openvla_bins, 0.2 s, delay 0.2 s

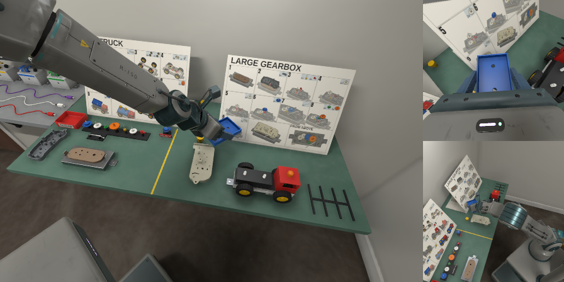R 34 -41 617, 56 15 82, 59 63 -51, 75. Camera 550, 5 -66 -75

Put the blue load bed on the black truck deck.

144 139 123 126 159 164 151
